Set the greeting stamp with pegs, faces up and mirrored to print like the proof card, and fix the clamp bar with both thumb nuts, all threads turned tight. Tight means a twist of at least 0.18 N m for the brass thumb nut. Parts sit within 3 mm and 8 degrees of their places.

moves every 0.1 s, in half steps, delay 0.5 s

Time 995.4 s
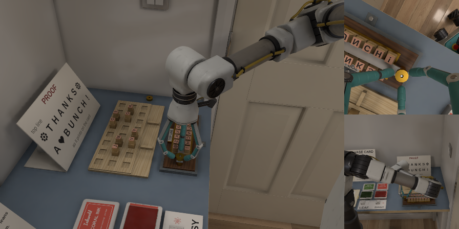C540 R511656394501600501494501400031t500478699i518511700m481511699e595567424

R500498497498360501500
R502498499498362501500
R502504499498382501500
R500508497500410500500
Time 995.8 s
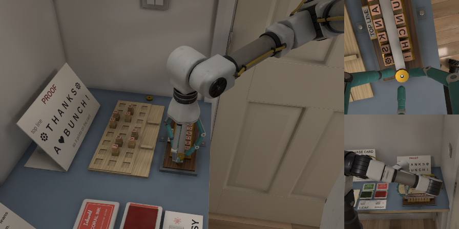C540 R512656394500600500572500431031t500478699i518511700m481511699e595563425

R502508496500446500500
hold
hold
R500498497
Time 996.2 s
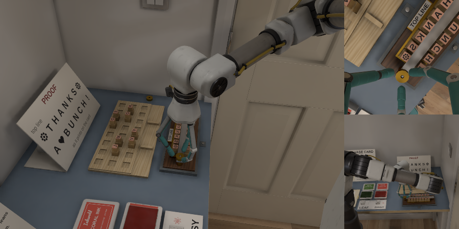C540 R512657394500600500599500516031t500478699i518511700m481511699e594560426

hold
hold
hold
R502498499t500504500i495497500m504498500
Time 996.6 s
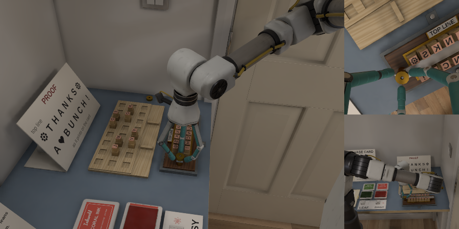C540 R512658394500600499592500539031t500478699i518511700m481511699e593560426

hold
R502496499502500499500t500504500
R502496499502504499500t500504500i500499499m504498500
R500496497502524499500t500504500m500501500
R500498497500550500500t500501499i496497498m502499499e506496500
R500498497501586502500t500504498i489494497m507495497
R500498497501616502500t500508497i484492495m513491495
